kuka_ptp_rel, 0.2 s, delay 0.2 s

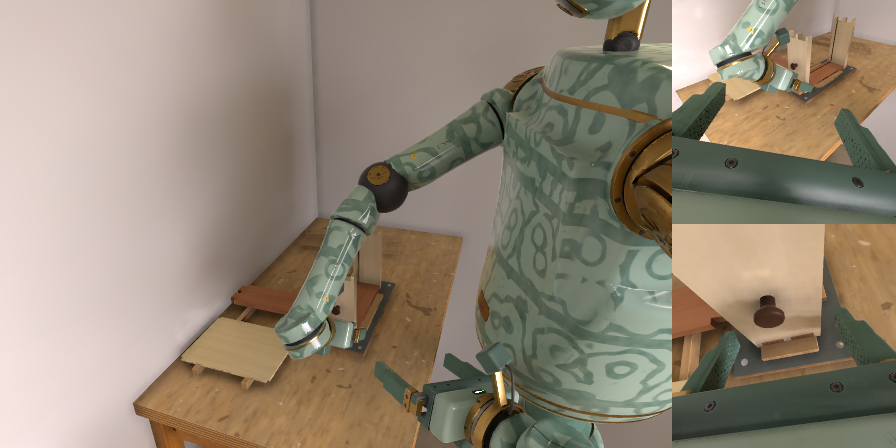R joints 69 -11 -131 46 -140 128 125, 393 -148 893, -20 -79 -58, -97 25 -1, 96. L joints -36 49 -16 135 114 -17 80, 254 120 1043, 54 -82 -18, -83 -49 -26, 110. Torso joints 459. Base. Camera 315 593 1477, 9 -90 -42, -100 -9 -2

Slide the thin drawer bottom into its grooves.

R: PTP_REL {A1 0.06, A2 -1.06, A3 -0.27, A4 -1.33, A5 0.21, A6 0.56, A7 -0.96}
L: PTP_REL {A1 -0.05, A2 -0.03, A3 0.07, A4 -0.01, A5 0.08, A6 -0.07, A7 -0.05}
